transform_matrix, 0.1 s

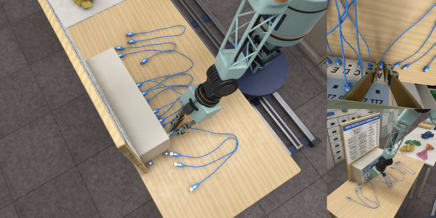R 855 247 74, 50 0 -87, 0 100 1, 15. Camera 1017 463 1093, -15 -30 -94, -86 51 -2
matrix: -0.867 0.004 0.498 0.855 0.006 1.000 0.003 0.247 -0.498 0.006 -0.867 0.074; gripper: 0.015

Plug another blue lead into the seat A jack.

matrix: -0.868 0.006 0.497 0.861 0.006 1.000 -0.002 0.245 -0.497 0.001 -0.868 0.068; gripper: 0.000
